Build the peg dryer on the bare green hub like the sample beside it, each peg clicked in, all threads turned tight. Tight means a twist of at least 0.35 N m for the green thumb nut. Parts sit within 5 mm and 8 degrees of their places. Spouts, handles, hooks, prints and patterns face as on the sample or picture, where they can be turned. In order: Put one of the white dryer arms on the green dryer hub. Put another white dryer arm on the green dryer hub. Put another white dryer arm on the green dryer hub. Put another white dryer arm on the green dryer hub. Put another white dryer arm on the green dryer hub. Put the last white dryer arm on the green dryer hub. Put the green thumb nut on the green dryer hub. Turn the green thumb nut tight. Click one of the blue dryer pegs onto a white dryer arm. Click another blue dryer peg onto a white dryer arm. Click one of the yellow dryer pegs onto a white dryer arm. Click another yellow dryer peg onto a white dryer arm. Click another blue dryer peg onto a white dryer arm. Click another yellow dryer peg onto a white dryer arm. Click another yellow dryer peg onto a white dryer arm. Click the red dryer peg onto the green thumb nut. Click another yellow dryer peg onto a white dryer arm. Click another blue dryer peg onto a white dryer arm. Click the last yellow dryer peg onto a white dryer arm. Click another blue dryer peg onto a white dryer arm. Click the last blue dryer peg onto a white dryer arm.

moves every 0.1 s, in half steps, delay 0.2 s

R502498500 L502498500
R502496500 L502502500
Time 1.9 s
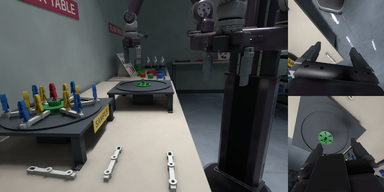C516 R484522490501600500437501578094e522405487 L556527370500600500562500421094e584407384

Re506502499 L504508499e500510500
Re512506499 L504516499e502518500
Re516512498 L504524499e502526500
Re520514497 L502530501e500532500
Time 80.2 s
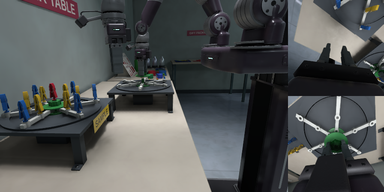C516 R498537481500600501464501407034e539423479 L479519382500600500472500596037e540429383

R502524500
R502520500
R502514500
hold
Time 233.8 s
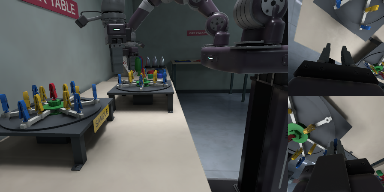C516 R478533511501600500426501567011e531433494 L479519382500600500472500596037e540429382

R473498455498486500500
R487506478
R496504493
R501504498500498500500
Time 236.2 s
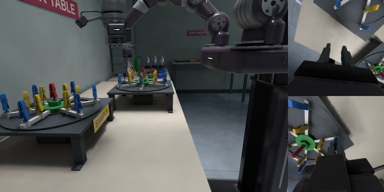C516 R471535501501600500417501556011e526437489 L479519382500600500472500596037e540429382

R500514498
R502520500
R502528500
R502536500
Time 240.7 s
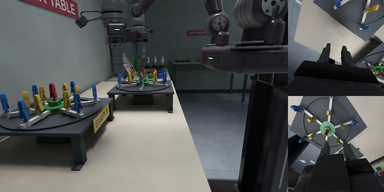C516 R494516489501600500429501571045e548415481 L479519382500600500472500596037e540429382

R508516437500536500500
R508516437498538500500
R507516435498538500500
R508518437498536500500
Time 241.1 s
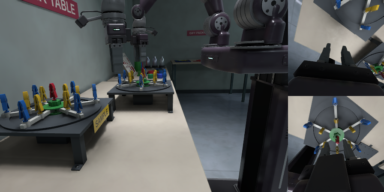C516 R495520475501600500451500587045e547416475 L479519382500600500472500596037e540429383

R508518437498536500500
R506516437498538500500
R506516437498538500500
R507516443498534500500
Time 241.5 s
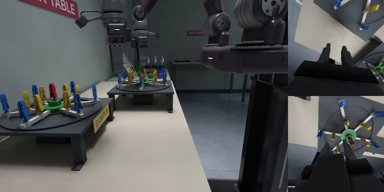C516 R496524462501600500476500597045e546418469 L479519382500600500472500596037e540429383

R507520451498530500500
R504530466498522500500
R502542481498516500500
R502546491
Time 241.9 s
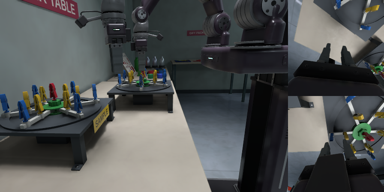C516 R497528450501600500500500600045e543421463 L479519382500600500472500596037e540429382

R502540500498504500500
R502524501
R502510501
hold
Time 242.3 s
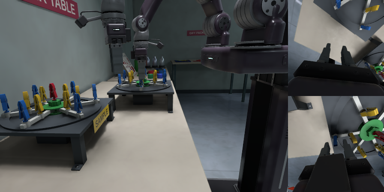C516 R497537449501600499505501600045e540426462 L479519382500600500472500596037e540429382

hold
hold
R500498502500500500460
R502498500500500500460
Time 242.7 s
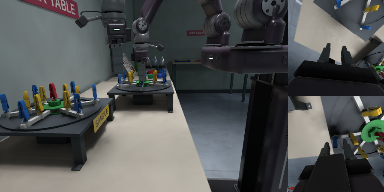C516 R497538449501600499505501600045e539426462 L479519382500600500472500596037e540429382

R502498500500500500468
hold
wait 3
R500498500500502502500
R498498500500504502500
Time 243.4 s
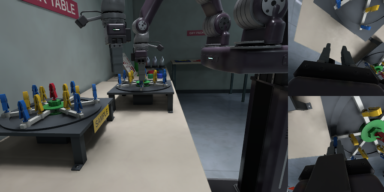C516 R497538449501600499505501600011e539426461 L479519382500600500472500596037e540429382

R496498501500506500500
R496498501500506500500
R498500500500504500500
hold
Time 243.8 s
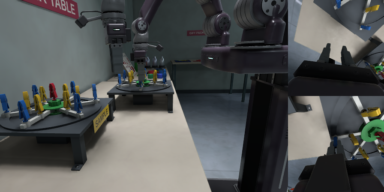C516 R496538449501600499509501600011e539426461 L479519382500600500472500596037e540429382

hold
R502498501500500500534
hold
hold
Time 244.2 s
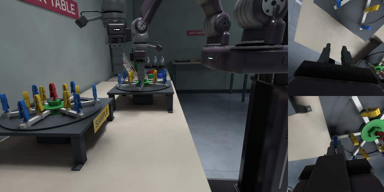C516 R496538449501600499510500600017e539426461 L479519382500600500472500596037e540429382

hold
R500492500
R500478500
R504458501
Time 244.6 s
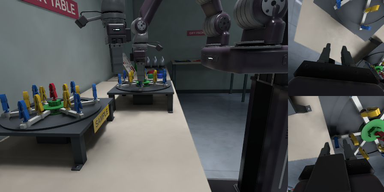C516 R496538449501600499510500600045e539426461 L479519382500600500472500596037e540429382

R509440504
R525434509
R547438516
R569444523500500500500
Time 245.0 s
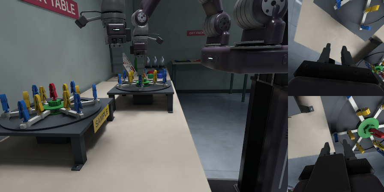C516 R498527449500600499510501600045e545419463 L479519382501600500472500596037e540429382

R586446527
R582454526
R562468520
R536482512
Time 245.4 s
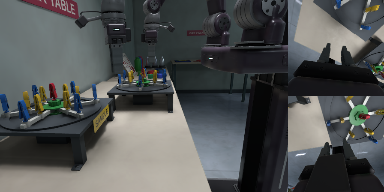C516 R513516454499600499510501600045e561409468 L479519382501600500472500596037e540429382

hold
R504498501
hold
hold
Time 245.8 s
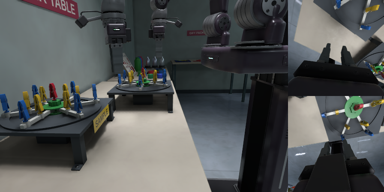C516 R517513455500600499510501600045e565407470 L479519382501600500472500596037e540429382

R491506496500500500489
R473516492
R447532484
R425542478
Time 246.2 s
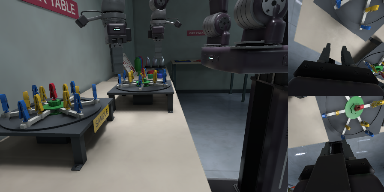C516 R515515455501600499510501600034e562408469 L479519382500600500472500596037e540429382

R418548476
R427548478
R449550483
R471554490
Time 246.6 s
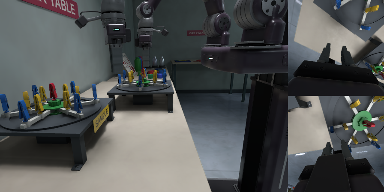C516 R499525450502600500510500600034e546418464 L479519382500600500472500596037e540429383

R489554496
R498548500
R500532502
R502514501
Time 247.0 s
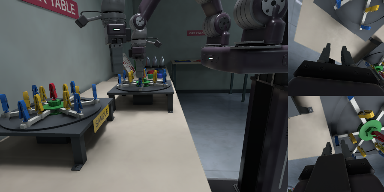C516 R495536449501600500510500600034e539426462 L479519382500600500472500596037e540429382

hold
hold
hold
R500500500500500500466
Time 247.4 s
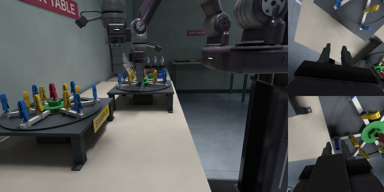C516 R495538449501600499510501600034e538427461 L479519382500600500472500596037e540429382

hold
R502498501
hold
hold
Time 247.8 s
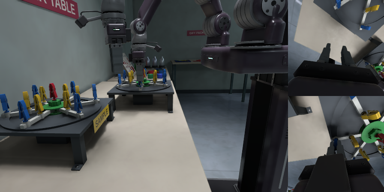C516 R495539449501600499510501600011e538427461 L479519382501600500472500596037e540429382

hold
hold
R502494501
R502492501
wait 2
R502496500
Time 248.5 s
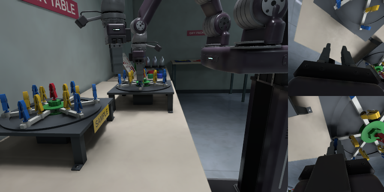C516 R495538449501600499510501600011e538427461 L479519382500600500472500596037e540429382

hold
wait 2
R502502501
R502506501
R500512502
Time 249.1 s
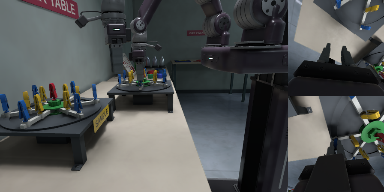C516 R495538449501600499510500600011e538427461 L479519382500600500472500596037e540429382

R500518502
R502526501
R502534501
R500536502
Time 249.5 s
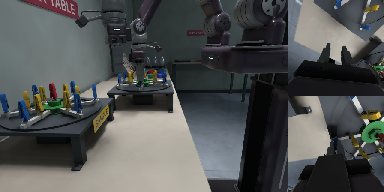C516 R495539449501600499510501600011e537428461 L480519382500600500472500596037e540429382

hold
hold
R500520502
R502504501
